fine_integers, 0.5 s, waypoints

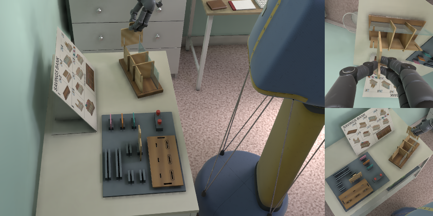R 692 -237 1043, 41 30 -86, -51 86 5, 0, tips 0 -12 176, 15 9 177, -15 9 178. Camera 466 1281 2110, 3 -69 -73, -99 -10 6
69150,-23677,104297,-6829,25394,2608,0,0,-1166,17556,1517,939,17744,-1517,904,17755

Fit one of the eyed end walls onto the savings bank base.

69354,-25875,103439,-6745,25472,2463,0,0,1691,15936,1517,-1209,16620,-1517,-1329,16598
